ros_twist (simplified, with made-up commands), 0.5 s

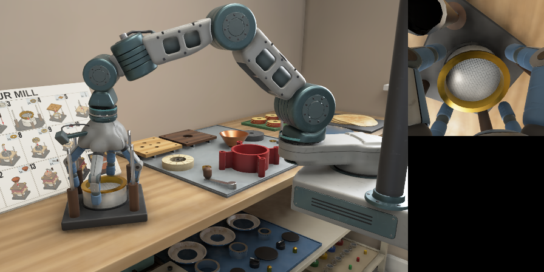R 455 514 68, 12 -1 -99, 70 -71 9, 116, tips 0 -68 157, 67 0 157, 0 67 157, -67 0 157. Base. Camera -278 934 397, 67 -69 -26, -72 -70 0

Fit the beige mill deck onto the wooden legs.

twist: {linear: {x: 0.002, y: 0.000, z: 0.065}, angular: {x: 0.01, y: -0.01, z: 0.00}}
gripper: {position: 0.118}
thumb: {thumb_x: 0.000, thumb_y: 0.000, thumb_z: 0.000}
index: {index_x: 0.000, index_y: 0.000, index_z: 0.000}
middle: {middle_x: 0.000, middle_y: 0.000, middle_z: 0.000}
ring: {ring_x: 0.000, ring_y: 0.000, ring_z: 0.000}
cmd_vel: {linear: {x: 0.000, y: 0.000}, angular: {z: 0.000}}
